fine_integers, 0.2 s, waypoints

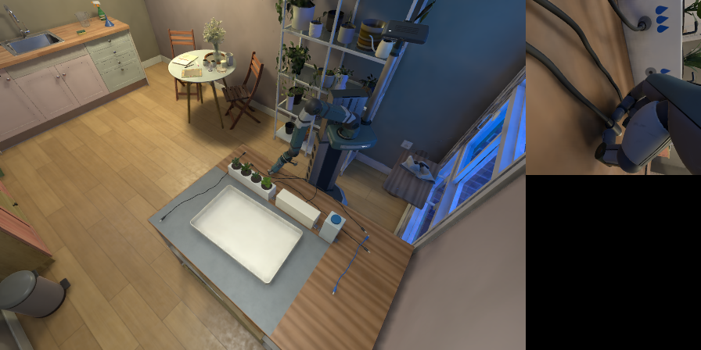R 150 -521 820, -37 -41 -83, 74 -67 0, 6, tips 18 31 107, 18 61 108, 6 44 74. Base. Camera 1270 -690 2159, -63 6 -77, 8 100 2
14953,-52148,82023,25673,11360,-7741,629,1760,3093,10655,1800,6065,10778,619,4378,7415,0,0,0

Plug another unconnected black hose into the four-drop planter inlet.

14853,-52078,81866,25698,11385,-7767,267,1744,3246,10651,1836,5780,10784,615,4382,7430,-3,0,0
